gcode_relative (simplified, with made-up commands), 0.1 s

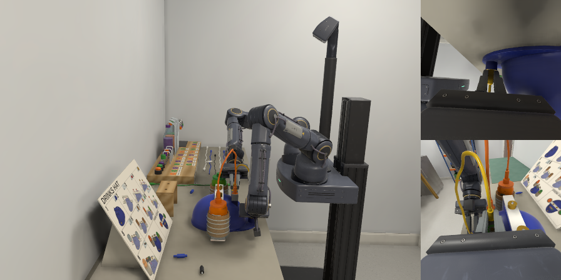R 396 318 154, 0 93 -36, 100 1 1, 12. L 323 336 39, 0 -84 -55, 100 0 0, 12. Base. Camera 436 1700 648, 4 -98 -22, -100 -5 2

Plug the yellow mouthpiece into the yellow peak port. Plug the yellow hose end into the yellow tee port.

T1 G91 G1 X0.0 Y0.4 Z3.8 A0.0 B0.0 C0.0 S0.3
T2 G91 G1 X0.1 Y0.0 Z1.8 A0.0 B0.0 C0.0 S0.2
